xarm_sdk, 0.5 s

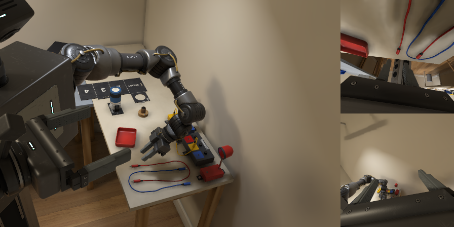R 386 -93 679, 47 88 -7, 88 -47 1, 110. L 265 412 75, -54 -35 -77, 54 -84 0, 33. Base. Camera 579 -396 1022, -21 74 -63, 92 36 12
right.set_servo_cartesian([386.0, -93.5, 678.9, 168.7, -85.9, 73.3])
right.set_gripper_position(850)
left.set_servo_cartesian([265.0, 412.4, 75.5, 179.8, 40.0, 32.7])
left.set_gripper_position(252)
base.move(0.0, 0.0, 0.0)

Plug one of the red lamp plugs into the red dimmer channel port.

right.set_servo_cartesian([386.1, -93.2, 678.8, 168.9, -85.9, 73.1])
left.set_servo_cartesian([242.0, 397.1, 25.7, 179.9, 40.0, 32.7])
base.move(0.1, 0.0, 0.0)
